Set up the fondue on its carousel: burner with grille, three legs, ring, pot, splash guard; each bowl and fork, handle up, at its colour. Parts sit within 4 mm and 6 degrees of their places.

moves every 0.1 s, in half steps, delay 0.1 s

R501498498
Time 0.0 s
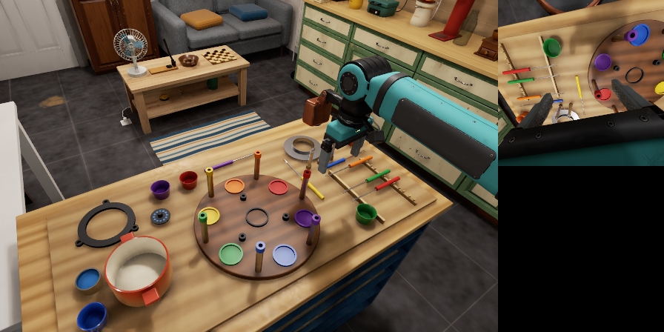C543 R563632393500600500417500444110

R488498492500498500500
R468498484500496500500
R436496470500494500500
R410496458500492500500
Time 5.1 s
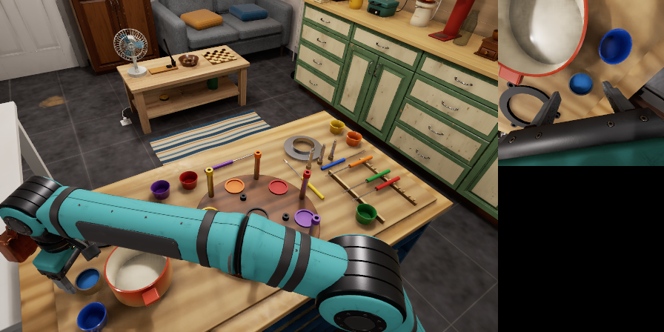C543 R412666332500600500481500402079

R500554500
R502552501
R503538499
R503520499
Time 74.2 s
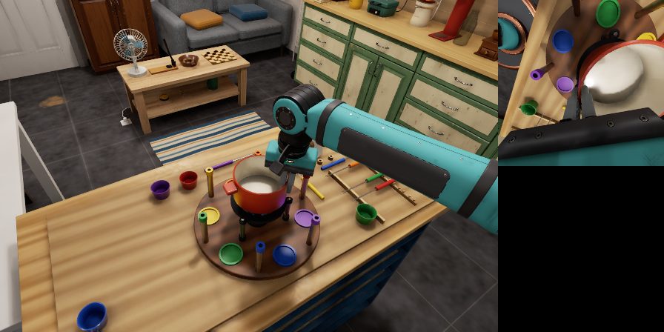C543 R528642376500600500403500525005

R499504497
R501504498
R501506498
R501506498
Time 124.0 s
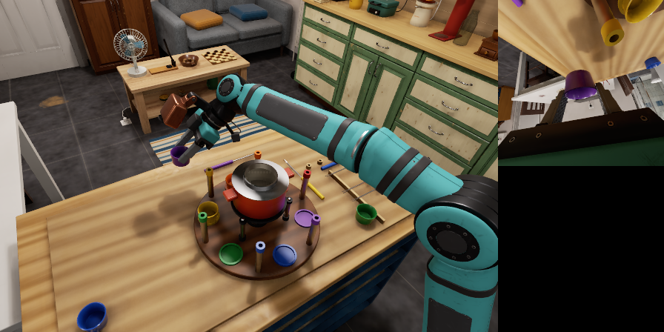C543 R460638408431569479529500404054

R614432467498502506500
R617442459499502504500
R618448455498502503500
R618454451498504503500
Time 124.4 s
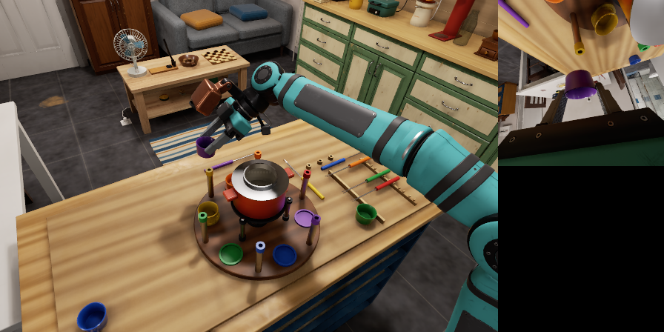C543 R480626402428566480527500404054

R619460449498504503500
R619464446
R621468445499504502500
R621476445500506500500
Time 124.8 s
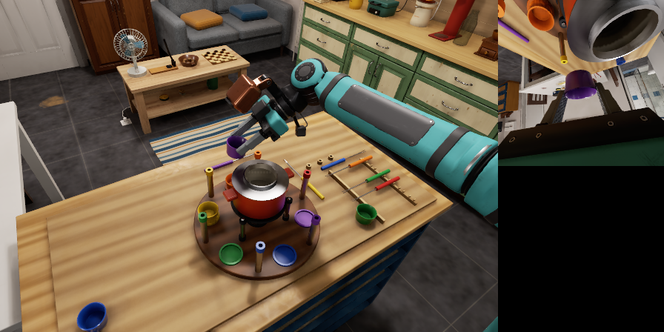C543 R501619393426564481525500403054

R623484444500506500500
R623496444501508498500
R620510444501510498500
R614534450502512494500
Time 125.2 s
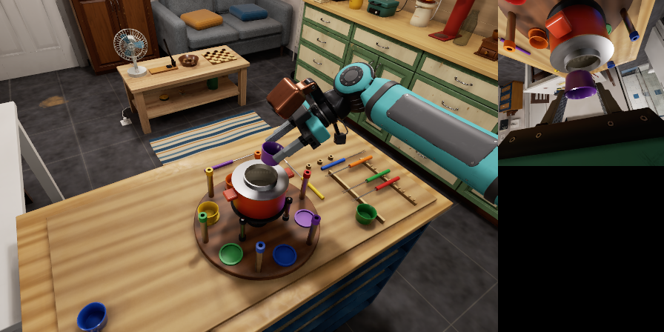C543 R522617383424564484521500402054

R605558456501512491500
R586588470502512487500
R568610487503512485500
R546626503502510482500
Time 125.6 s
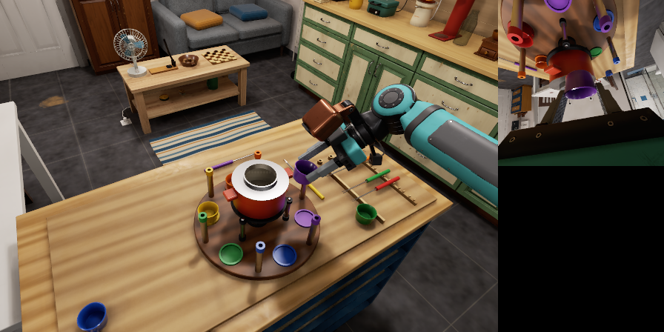C543 R540629376426567490514500401054

R530632517502508482500
R515632524502506482500
R507626526503506485500
R502604518502504489500
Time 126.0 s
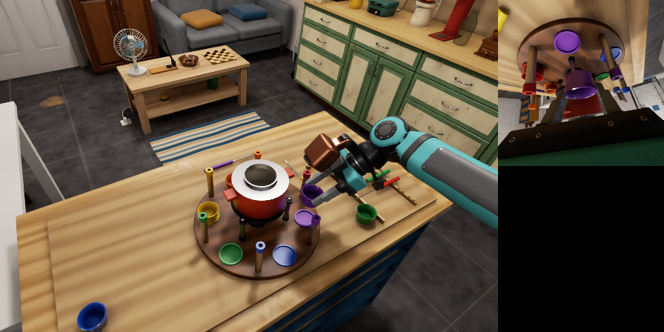C543 R545652379433574494509500400054

R502576508
R503542502
R503518499
hold
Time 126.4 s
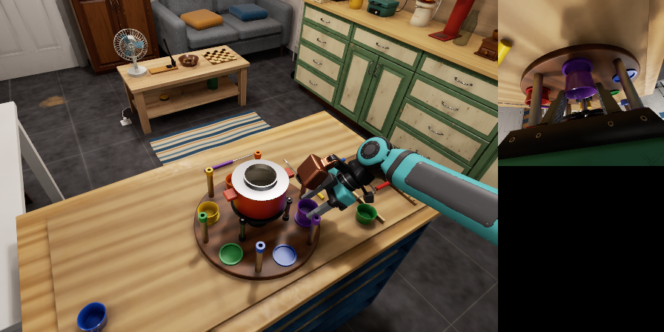C543 R545665381436577495507500400054

hold
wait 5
R499498497
hold
hold
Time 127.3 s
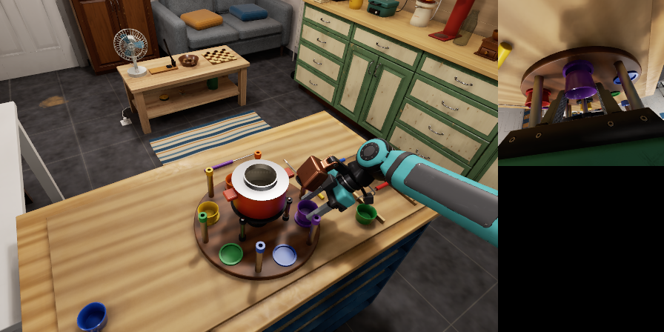C543 R545666381436577495507500400054

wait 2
R501502498
R501506498
R501510498
R501512498
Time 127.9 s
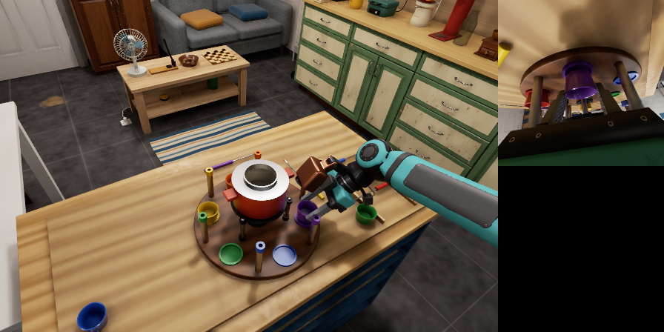C543 R545666381436577495507500400054

R501512498
R501512498
R501510498
R501506498
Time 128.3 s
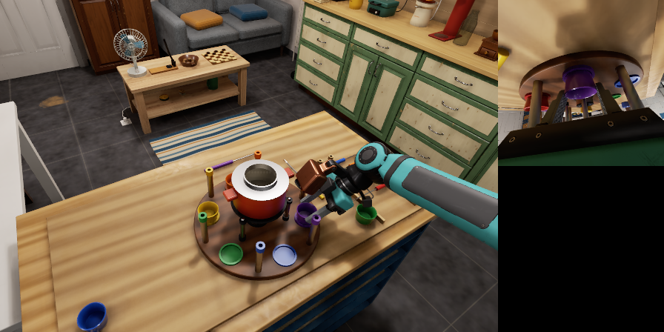C543 R545669381436577495507500400054

hold
R501500498499500497500
hold
hold
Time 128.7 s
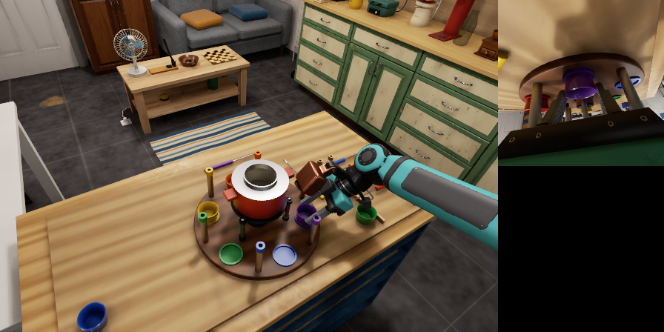C543 R545669381436577495507500400054

R501500498500500500500
hold
hold
R501498498
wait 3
R501498498500500500515
hold
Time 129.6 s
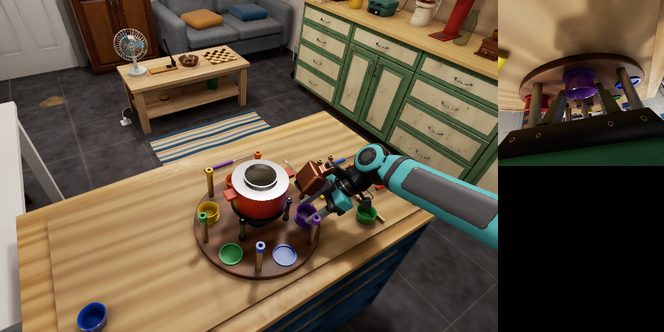C543 R545669381436577495507500400066

hold
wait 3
R507480500
R517462499
R538446501
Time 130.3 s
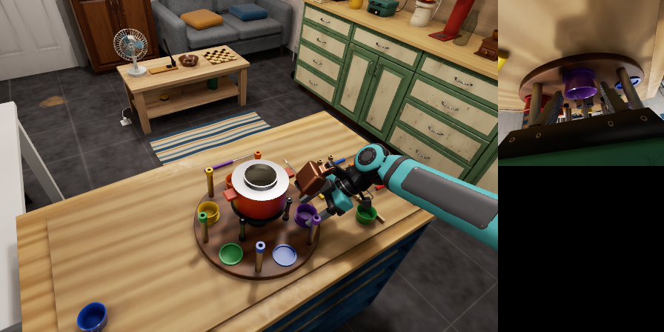C543 R545668381436577495507500400069

R558446502
R586462508
R605482511500500500503
R618500513
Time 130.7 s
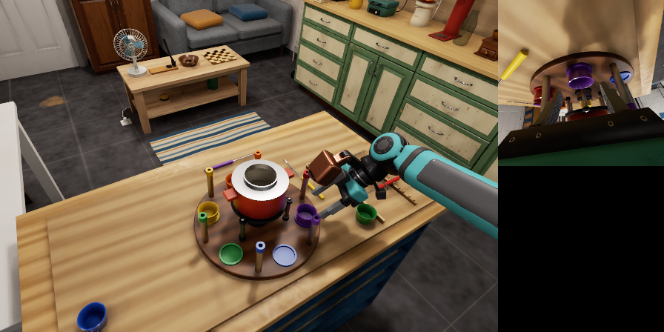C543 R556660382436577496507500400069

R623508513
R621510512
R617510512
R597508508
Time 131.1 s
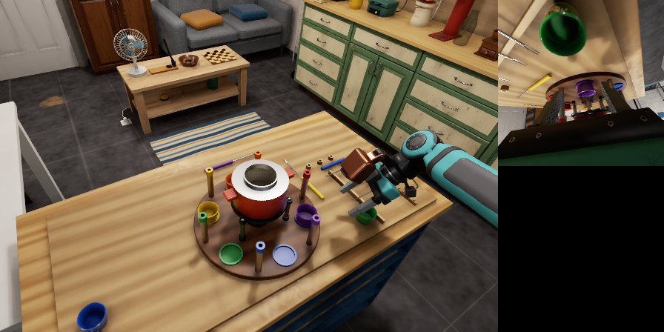C543 R578661384436576496507500400072

R573506505
R542502501
R519500500
hold
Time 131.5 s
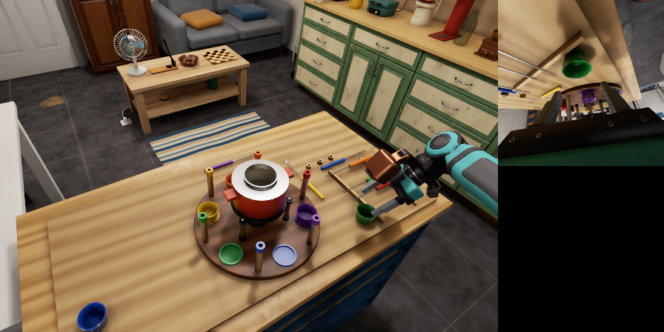C543 R590662385436576495507500400072

R501500498500500500500
R501498498
R501498498
hold
hold
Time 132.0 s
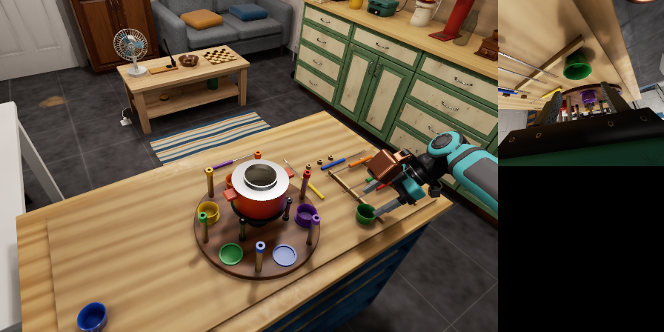C543 R590662385436576495507500400072

R499516497
R499534497
R498550499
R500552500
R500542500
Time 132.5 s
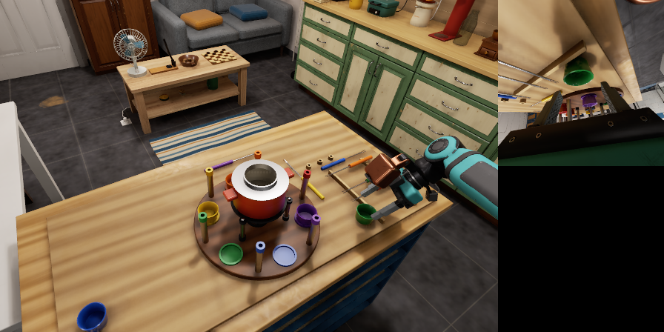C543 R590668385436576495507500400072

R501528498
hold
hold
hold
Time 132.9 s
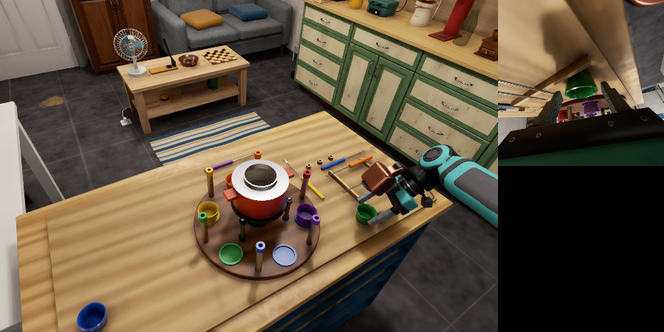C543 R590673385436576495507500400072

R499498497500500500460
R499498497500500500460
R499498497500500500460
R501498498500500500460
R501494498500500500490
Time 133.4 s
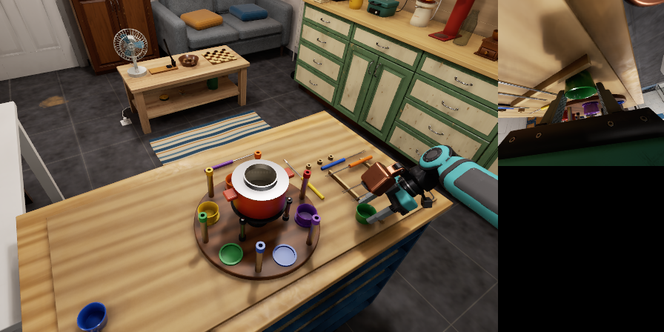C543 R589673385436577495507500400056

R499474497500502500490
R493450496500504500490
R478428490501516498500
R459418483501528498500
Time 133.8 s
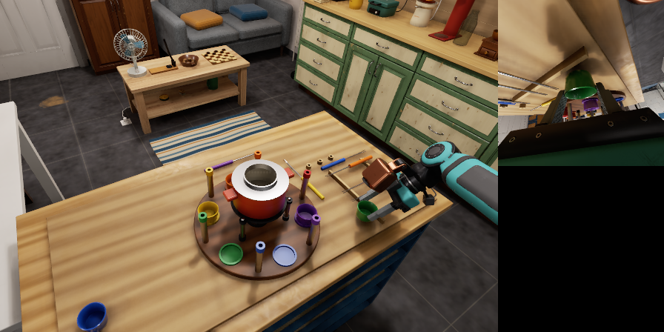C543 R588667385436577497504500400056

R444418476500540500500
R436422473502544501500
R431428474502548501500
R431430474502548501500
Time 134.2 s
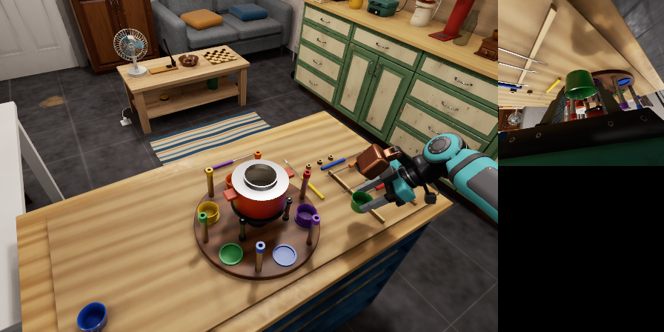C543 R578654381438578513479500402056

R432432472502548501500
R432436472500548500500
R432440472500548500500
R432442472500548500500
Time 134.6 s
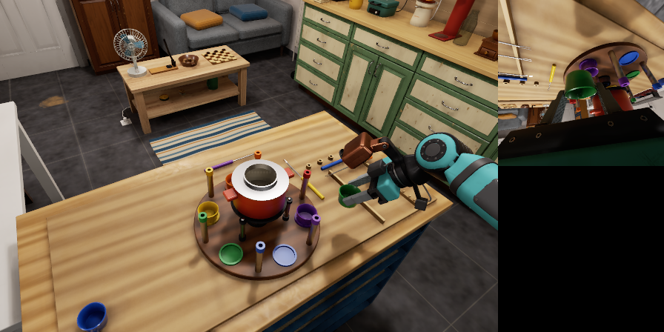C543 R565642377446578530451500413056

R433446471502548501500
R433448471502546501500
R435450472502546501500
R435454472499544502500
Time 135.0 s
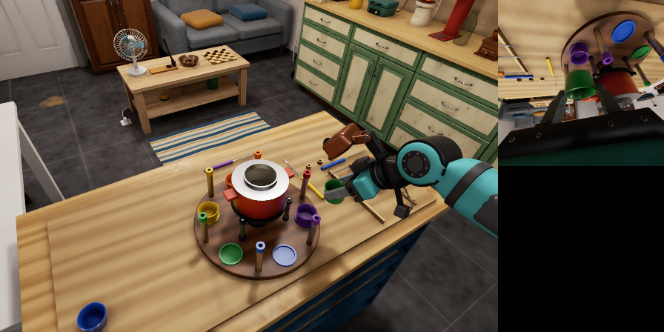C543 R554634372457578545428501430056

R433458471499546502500
R431462470501546503500
R430464469502548501500
R430466469502548501500
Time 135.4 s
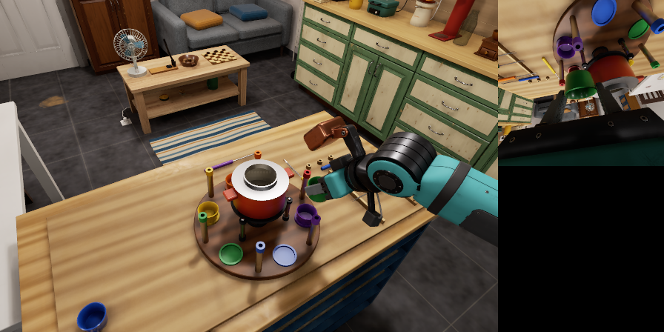C543 R542627367471578556412500453056

R430474469500548500500
R428478467500548500500
R429486466502548501500
R428492465502548501500
